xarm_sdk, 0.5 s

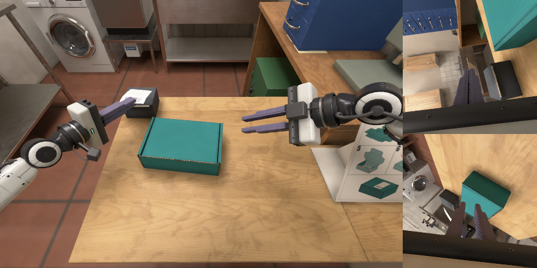R 477 -127 169, 37 68 -63, -89 7 -44, 22. L 581 223 157, 84 -51 -17, -15 9 -99, 0. Base. Head 0 52. Camera 145 -1 547, 62 0 -78, 0 -100 0
right.set_servo_cartesian([476.6, -127.1, 169.3, -144.9, 39.3, -70.5])
right.set_gripper_position(145)
left.set_servo_cartesian([581.1, 222.8, 157.5, -99.9, -0.2, -121.3])
left.set_gripper_position(2)
base.move(0.0, 0.0, 0.0)
head.move(0.0, 51.7)

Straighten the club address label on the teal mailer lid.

right.set_servo_cartesian([502.5, -69.8, 156.7, -179.3, 30.2, -97.1])
right.set_gripper_position(0)
left.set_servo_cartesian([498.1, 119.9, 157.0, -100.1, -0.2, -124.9])
left.set_gripper_position(0)
base.move(0.2, -0.1, 0.0)
